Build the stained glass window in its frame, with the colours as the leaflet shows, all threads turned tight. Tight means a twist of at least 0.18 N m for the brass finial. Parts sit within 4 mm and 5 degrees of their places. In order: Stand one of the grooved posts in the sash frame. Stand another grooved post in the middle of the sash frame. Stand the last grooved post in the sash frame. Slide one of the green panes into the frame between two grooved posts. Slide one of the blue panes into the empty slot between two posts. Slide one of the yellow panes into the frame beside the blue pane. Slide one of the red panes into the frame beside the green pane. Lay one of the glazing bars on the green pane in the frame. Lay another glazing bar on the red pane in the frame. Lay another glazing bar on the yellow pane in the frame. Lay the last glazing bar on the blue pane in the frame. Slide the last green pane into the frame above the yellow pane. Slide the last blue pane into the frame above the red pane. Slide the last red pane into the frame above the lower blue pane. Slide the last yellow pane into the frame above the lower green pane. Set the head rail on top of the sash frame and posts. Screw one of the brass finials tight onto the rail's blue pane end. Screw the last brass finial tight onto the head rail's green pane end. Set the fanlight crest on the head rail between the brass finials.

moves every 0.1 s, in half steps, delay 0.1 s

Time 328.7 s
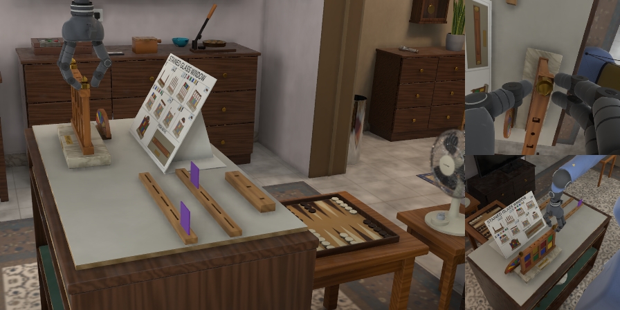C519 R401584640499600500413499451029t500474676i515526678m485525678e410461538

R496486502
R496468502
R497446504e475470485
R497428508e469460486
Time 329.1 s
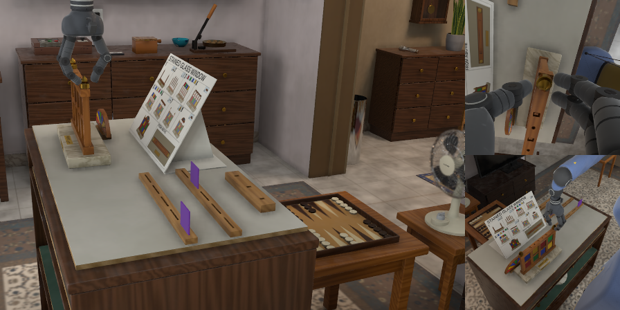C519 R401579640499600500413499451029t500474676i515525678m485525678e409460537

R499414521e470454497
R499410536t500502500i500498500m500498500e471452514
R502424559498502501500t500503499e482456542
R503444581t500501500e494464565
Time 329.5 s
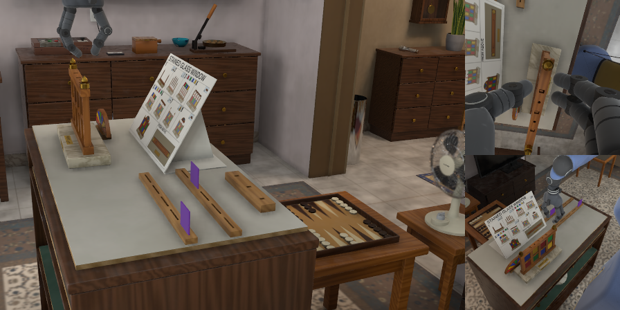C519 R401560645500600500413500451027t500475676i515524678m485524678e402450537

R507472597500502500500t500504499i500497499m500497499e506474586
R507496603500502500500t500499500i500501500m500501500e514488593
R507514601500504500500t500503499i500497499m500497499e520500597
R504526600t500499501i500500501m500501501e520510597
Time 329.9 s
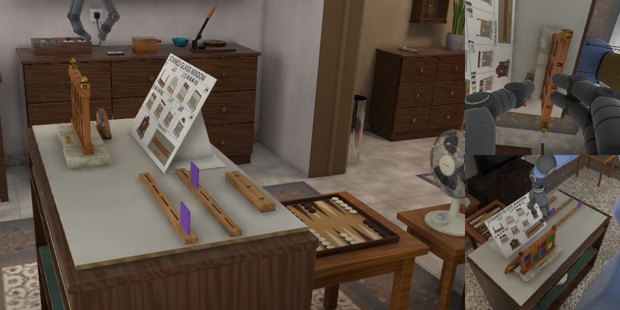C519 R403556666499600499412498453024t500476676i515523677m485522677e403444556

R504532600502502499500t500499501i500500501e519514595
R506532599502502499500e517518594
R506532599502502499500e514520593
R506534599502504499500e510522595
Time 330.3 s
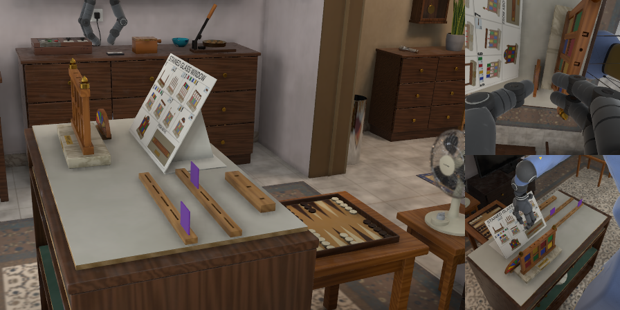C519 R405562688498600499411498454024t500476676i515523678m485523678e407446579

R506534599e506524595
R506536599502502499500e503526594
R504542596502502499500
R500554587502504499500
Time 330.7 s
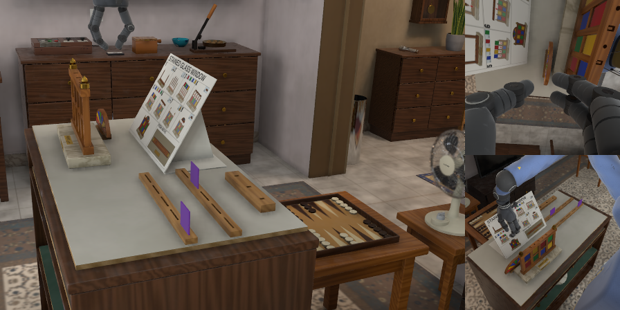C519 R406569710498600498410497456025t500476676i515523678m485523678e408451602

R492574562
R485590534501504497500
R476598501502504499500e524552517
R472598474
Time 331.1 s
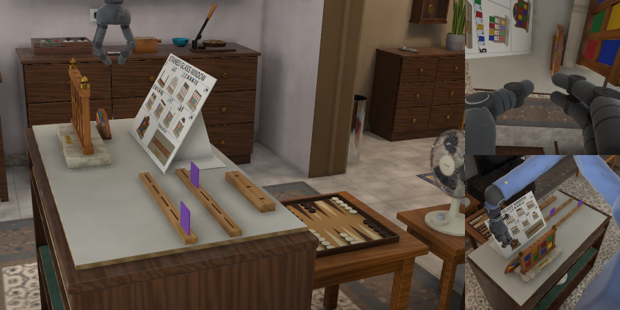C519 R404586721498600498409497459025t500476676i515523678m485523678e410461617

R471592458502502499500
R470590457502504499500
R473582462
R479570470e517536494
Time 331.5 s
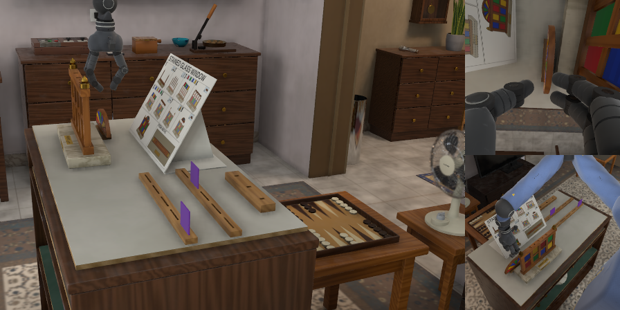C519 R398606713498600499408498461025t500476676i515523678m485523678e417472615

R487552482
R492536493
R496520500
R498506501
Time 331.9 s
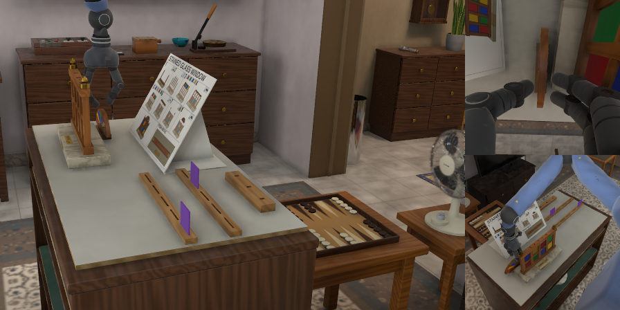C519 R396616709498600499408498461025t500476676i515523678m485523678e420479615

hold
hold
R498512501
R498524501498500501500
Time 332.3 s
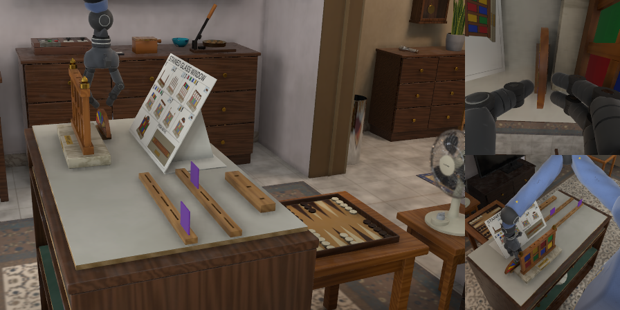C519 R396616709498600499408498461025t500476676i515523678m485523678e420480615

R498534501
R498538501
R498534501
R498526501
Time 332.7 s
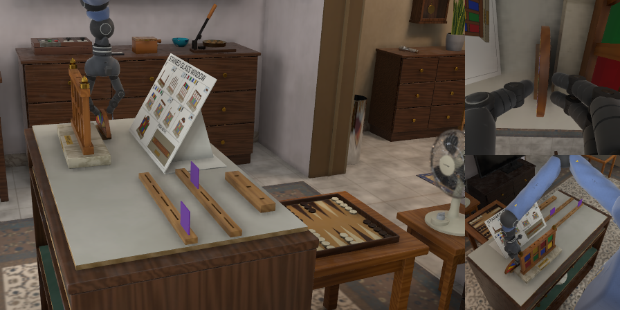C519 R396624709497600499408497461025t500476676i515523678m485523678e421484616

hold
hold
hold
Rt500505500i500495500m500495500
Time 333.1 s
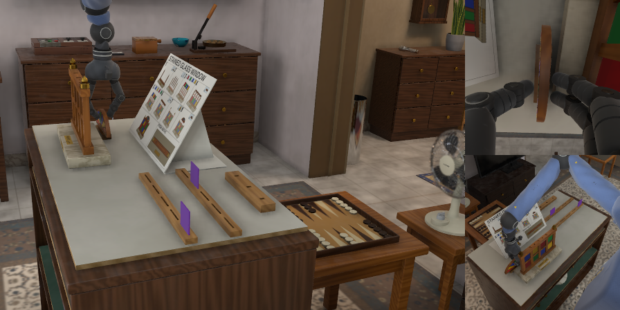C519 R397626709497600499408497461025t500476676i515523678m485523678e422487617

R498502501
R498502501500502500500t500505500i500494500m500495500
Rt500505500i500494500m500495500
Rt500505500i500494500m500495500
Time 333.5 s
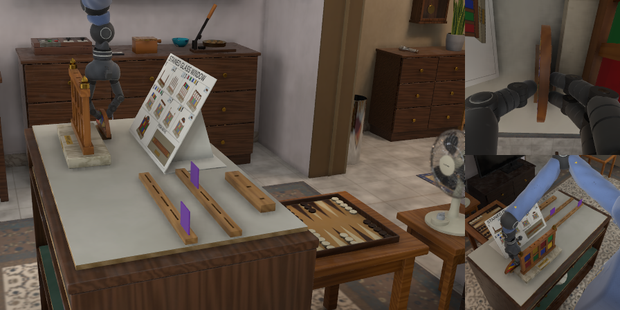C519 R397626709497600499408497461014t500481676i515517678m485518678e422487617

Rt500500501i500499500m500495500
Rt500503499i500497499m500497499
Rt500509496i500493497m500494497
Rt500515493i500489495m500491495
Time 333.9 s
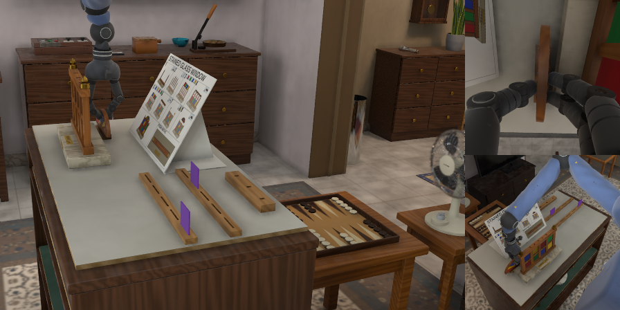C519 R397626709497600499408497461011t500482677i515516679m485515679e422487617

Rt500515493i500488495m500490495
Rm500489496
hold
hold
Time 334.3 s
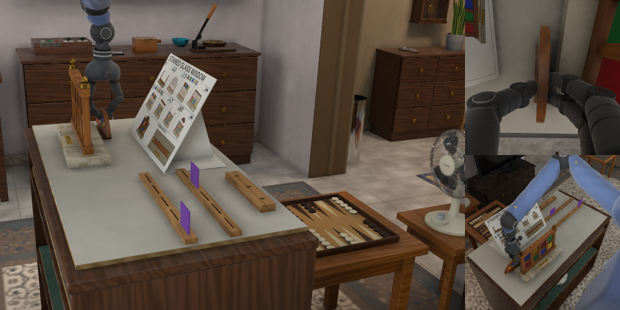C519 R397626709497600499408497462009t500484676i515515678m485515678e422487617

R496486502
R498468501e493470490
R500448500
R501432497
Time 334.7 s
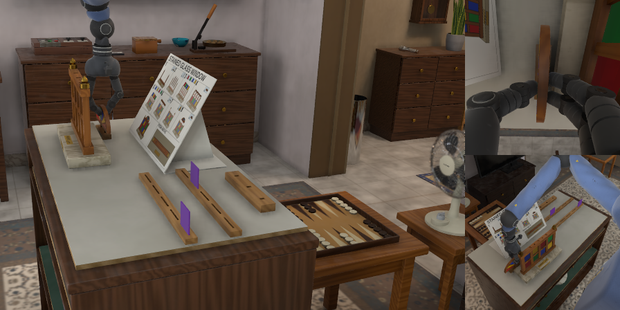C519 R397621709497600499408497462009t500484676i515515678m485515678e421484616

R513420489
R528416480
R541420469e489446445
R542424458e488446439
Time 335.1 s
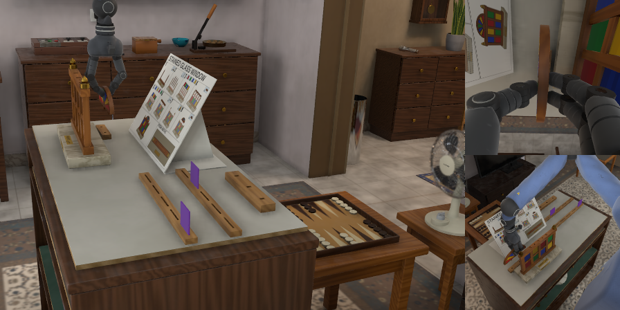C519 R401604706497600499408497461009t500484676i515515678m485515678e419474609

R518426449500502500500e488450433
R489426445e485450432
R470426443
R461426446
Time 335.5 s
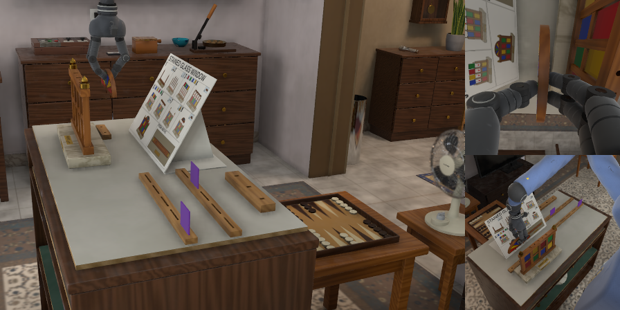C519 R404587694498600500407498462009t500484676i515515678m485515678e416462594

R456428446498502501500
R456430446e472454438
R458430445
R456434446
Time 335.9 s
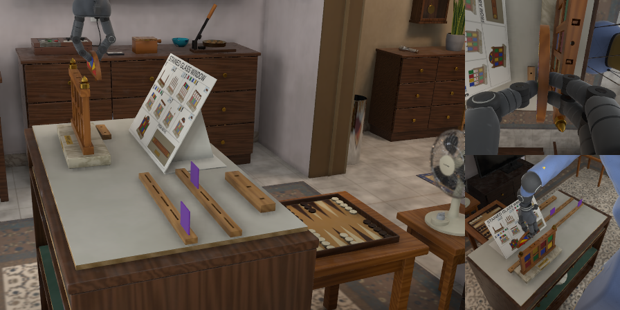C519 R396571682498600500407498463009t500484676i515515678m485515678e411452579

R460464453498502501500
R468496462
R482518480
R493526495
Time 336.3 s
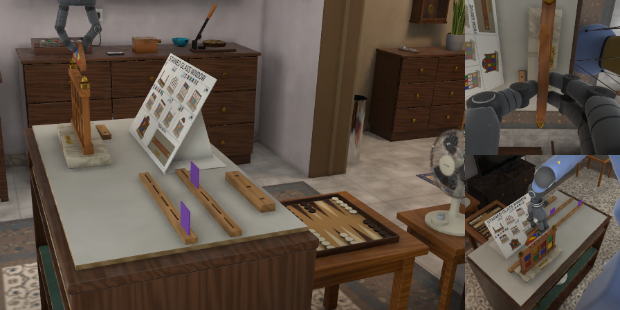C519 R388565672498600500407498464009t500484676i515515678m485515678e408448568

R496520502
hold
hold
hold
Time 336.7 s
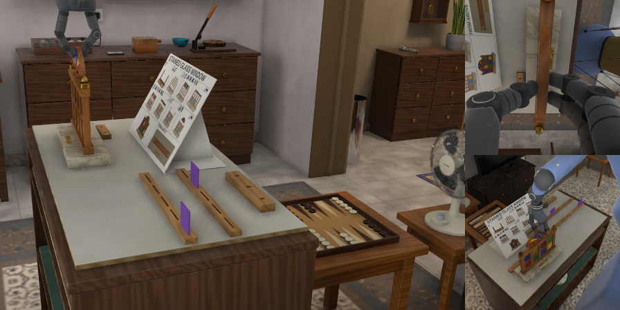C519 R388568672497600499407497464009t500484676i515515678m485515678e409450568

hold
hold
R496504502
R494508501497502499500e497494504
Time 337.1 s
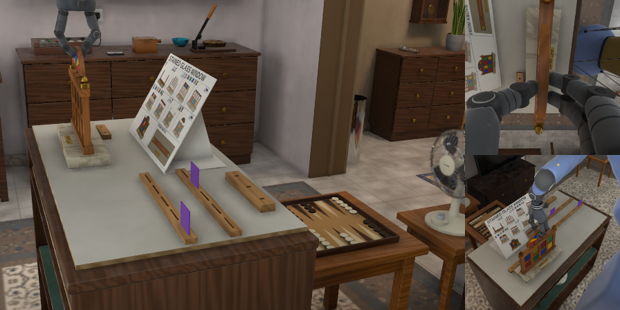C519 R388568671497600499407497464009t500484676i515515678m485515678e409450568

R494510501
R496508502
R498510501
R498510501
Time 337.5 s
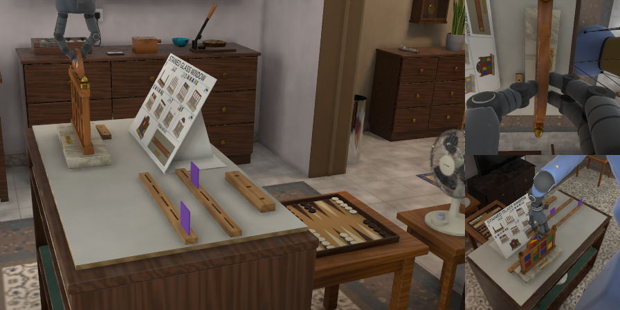C519 R388570671498600498406497465009t500484676i515515678m485515678e409450570

hold
hold
hold
R496506502
R496514502
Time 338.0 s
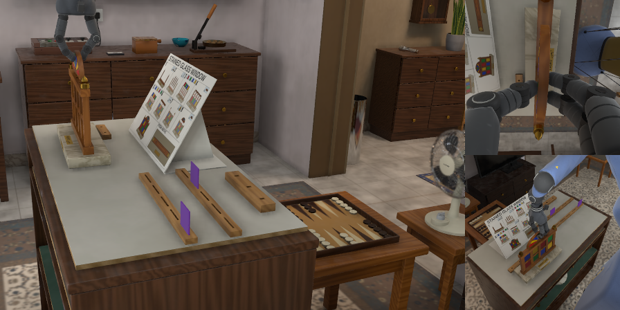C519 R388571671497600498406497465009t500484676i515515678m485515678e410450570

R496516502
R498514501501500497500
hold
R496502502
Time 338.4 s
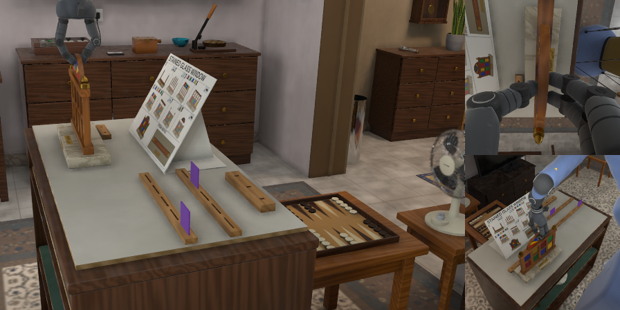C519 R388574671498600498406498465009t500484676i515515678m485515678e411452571

R496502502500500500500
hold
Rt500510496i500491497m500492497
Rt500503499i500497499m500497499
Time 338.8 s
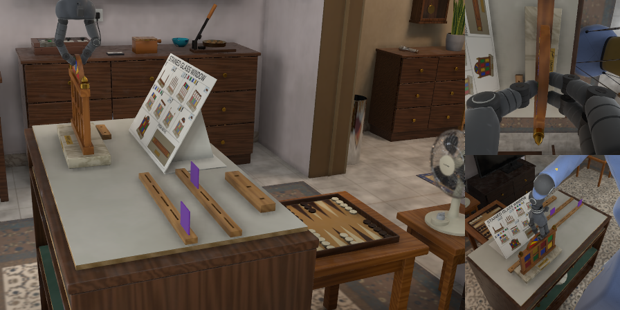C519 R388574671498600498406498465009t500484676i515515678m485515678e411452571

R496504502t500499500i500501500m500501500
Rt500498500i500502500m500502500
Rt500497500i500503500m500503500
hold
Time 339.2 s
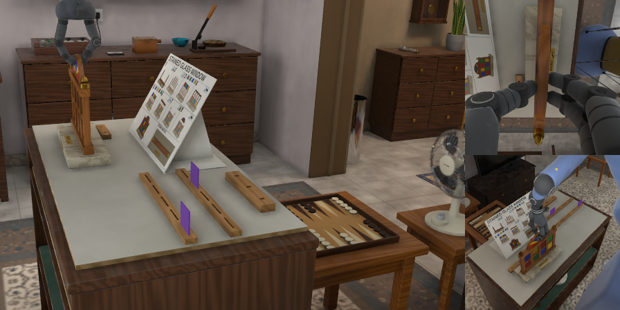C519 R388574671498600498406498465012t500482676i515516678m485517678e411452571

hold
Ri500502500m500501500
Rm500501500
hold
Rt500499500
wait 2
R496488502t500492500i500508500m500509500
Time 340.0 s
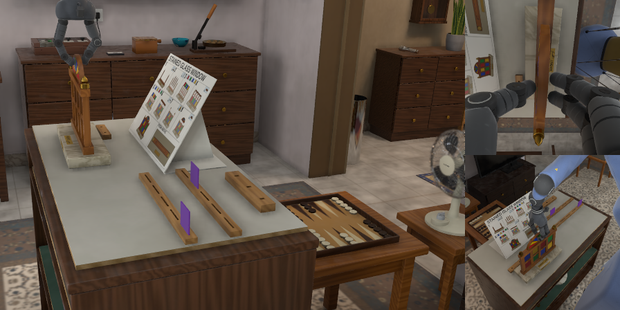C519 R388575671498600498406498465018t500479676i515520678m485519678e411452571

R496474502t500483500i500517500m500517500
R496458502t500477500i500523500m500524500
R496446500t500474500i500526500m500526500e475468481
R498432501t500474500i500527500m500527500e469460477
